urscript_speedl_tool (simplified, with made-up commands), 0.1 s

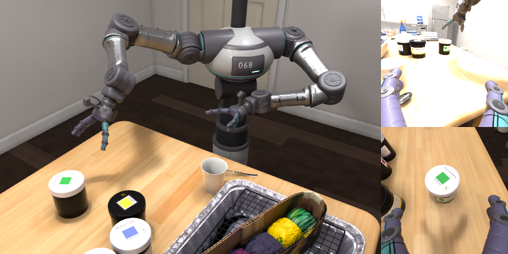R -255 497 726, -43 71 -56, -79 1 62, 83, tips 0 -54 93, 8 54 94, -8 54 94. L 84 543 901, -84 8 -54, -54 0 84, 83, tips 0 53 94, 8 -53 95, -8 -53 94. Camera 660, 0 53 85, 100 0 0

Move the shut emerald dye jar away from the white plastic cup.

halt
